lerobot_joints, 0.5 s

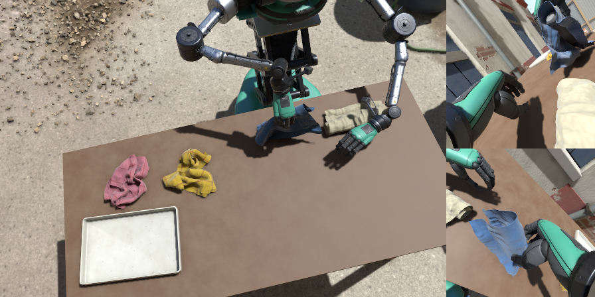R joints 100 54 -91 116 64 -76 63, 506 -153 935, -13 -1 -99, 99 2 -14, 34, tips 15 21 125, 21 72 126, 4 70 126, -12 58 120, -28 62 109. L joints 76 31 -89 56 -5 41 73, 648 38 850, 24 -62 -75, -28 69 -66, 24, tips 15 -27 124, 21 -67 125, 4 -66 126, -13 -67 122, -27 -69 109. Torso joints 226. Base. Camera 1146 -445 2154, -42 3 -91, 21 97 -7
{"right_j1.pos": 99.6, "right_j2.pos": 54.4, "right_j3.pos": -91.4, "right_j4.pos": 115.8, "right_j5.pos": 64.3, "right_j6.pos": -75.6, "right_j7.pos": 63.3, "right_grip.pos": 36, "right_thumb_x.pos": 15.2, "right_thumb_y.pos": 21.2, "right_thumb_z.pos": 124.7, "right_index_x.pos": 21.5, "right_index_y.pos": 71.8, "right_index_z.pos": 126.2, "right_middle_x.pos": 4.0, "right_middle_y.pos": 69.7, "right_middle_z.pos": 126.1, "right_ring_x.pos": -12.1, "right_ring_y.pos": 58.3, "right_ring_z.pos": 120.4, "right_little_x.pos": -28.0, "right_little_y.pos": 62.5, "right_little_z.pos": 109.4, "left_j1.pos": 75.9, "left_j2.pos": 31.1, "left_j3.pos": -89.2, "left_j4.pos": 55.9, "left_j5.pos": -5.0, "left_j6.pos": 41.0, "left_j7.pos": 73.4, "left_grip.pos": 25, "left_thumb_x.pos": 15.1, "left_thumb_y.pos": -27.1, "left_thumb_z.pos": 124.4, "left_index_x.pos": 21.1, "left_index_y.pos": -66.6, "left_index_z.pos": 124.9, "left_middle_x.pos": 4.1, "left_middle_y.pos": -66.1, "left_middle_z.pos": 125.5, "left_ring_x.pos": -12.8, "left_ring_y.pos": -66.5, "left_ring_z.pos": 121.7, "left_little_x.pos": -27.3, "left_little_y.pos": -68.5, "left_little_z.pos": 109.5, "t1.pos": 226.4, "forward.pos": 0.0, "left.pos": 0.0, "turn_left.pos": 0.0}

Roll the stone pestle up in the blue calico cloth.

{"right_j1.pos": 94.8, "right_j2.pos": 51.1, "right_j3.pos": -93.1, "right_j4.pos": 108.8, "right_j5.pos": 56.8, "right_j6.pos": -68.5, "right_j7.pos": 63.2, "right_grip.pos": 20, "right_thumb_x.pos": 17.8, "right_thumb_y.pos": 52.8, "right_thumb_z.pos": 114.3, "right_index_x.pos": 20.2, "right_index_y.pos": 51.5, "right_index_z.pos": 120.4, "right_middle_x.pos": 4.3, "right_middle_y.pos": 58.5, "right_middle_z.pos": 121.9, "right_ring_x.pos": -12.1, "right_ring_y.pos": 57.7, "right_ring_z.pos": 120.2, "right_little_x.pos": -28.0, "right_little_y.pos": 62.5, "right_little_z.pos": 109.4, "left_j1.pos": 75.8, "left_j2.pos": 31.2, "left_j3.pos": -89.2, "left_j4.pos": 55.9, "left_j5.pos": -5.0, "left_j6.pos": 41.0, "left_j7.pos": 73.3, "left_grip.pos": 25, "left_thumb_x.pos": 15.3, "left_thumb_y.pos": -26.9, "left_thumb_z.pos": 124.2, "left_index_x.pos": 21.0, "left_index_y.pos": -66.9, "left_index_z.pos": 124.8, "left_middle_x.pos": 4.0, "left_middle_y.pos": -66.1, "left_middle_z.pos": 125.5, "left_ring_x.pos": -12.8, "left_ring_y.pos": -65.9, "left_ring_z.pos": 121.7, "left_little_x.pos": -27.4, "left_little_y.pos": -68.7, "left_little_z.pos": 109.5, "t1.pos": 226.7, "forward.pos": -0.1, "left.pos": 0.0, "turn_left.pos": 0.0}
